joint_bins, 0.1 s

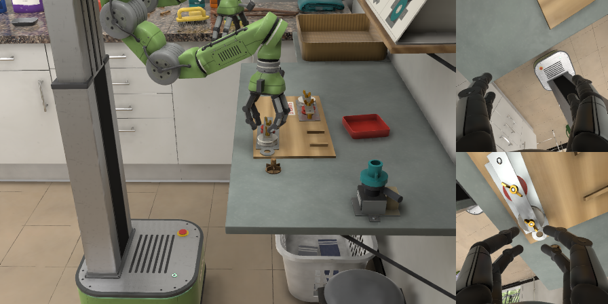R joints 13 3 27 87 97 165 114, 472 -321 76, -5 -11 -99, 90 -43 0, 38, tips 18 -28 147, 18 26 146, -18 23 147, -18 -24 146. L joints -10 -54 93 79 74 -162 141, 362 144 167, 0 -2 -100, -52 -85 2, 126, tips 18 74 147, 18 -74 147, -18 -74 147, -18 74 147. Torso joints 807. Base. Camera 458 -1664 726, -6 88 -48, 100 5 -3

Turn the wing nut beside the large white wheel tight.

128 116 151 123 127 128 128 137 128 125 128 128 131 128 128 132 128 128 124 128 128 128 128 128 128 128 128 255 128 128 128 128 128 128 128 128 128 128 128 128 128 128 128 128
